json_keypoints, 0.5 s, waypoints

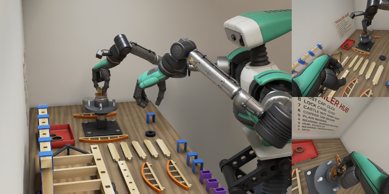R 668 -110 1038, 1 1 -100, 75 -66 0, 14, tips 14 27 124, 15 66 125, 7 45 62, -10 43 56, -22 42 51. L 469 264 1115, -7 -25 -97, -97 25 0, 22, tips 15 -28 125, 21 -65 126, 4 -65 125, -13 -66 122, -27 -68 109. Base. Camera 497 1538 1541, -1 -95 -31, -100 0 2
{"right": {"points": [666.7, -110.3, 1157.5, 655.1, -98.6, 1037.5, 680.3, -120.8, 1037.5], "thumb": [14.2, 27.0, 123.8], "index": [15.1, 66.3, 125.1], "middle": [6.5, 45.0, 62.3], "ring": [-10.1, 43.0, 55.9], "little": [-21.7, 41.6, 50.9]}, "left": {"points": [477.5, 293.8, 1230.6, 448.9, 269.1, 1114.8, 489.5, 258.4, 1114.6], "thumb": [15.0, -28.4, 124.6], "index": [21.0, -65.4, 125.5], "middle": [3.9, -65.4, 125.4], "ring": [-12.5, -65.9, 121.5], "little": [-27.0, -68.3, 109.2]}, "base": [0.0, 0.0, 0.000]}

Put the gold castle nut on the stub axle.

{"right": {"points": [667.1, -110.3, 1156.3, 654.5, -97.8, 1036.3, 681.5, -121.7, 1036.4], "thumb": [14.3, 25.7, 123.9], "index": [15.3, 68.5, 125.2], "middle": [6.6, 45.0, 62.3], "ring": [-10.4, 42.5, 56.1], "little": [-21.2, 41.2, 51.3]}, "left": {"points": [477.4, 293.0, 1231.1, 448.5, 268.4, 1115.2, 489.6, 257.6, 1115.1], "thumb": [15.1, -27.6, 124.5], "index": [21.1, -65.7, 125.7], "middle": [3.9, -65.8, 125.4], "ring": [-12.6, -65.9, 121.6], "little": [-27.0, -68.1, 109.2]}, "base": [0.0, 0.1, 0.001]}
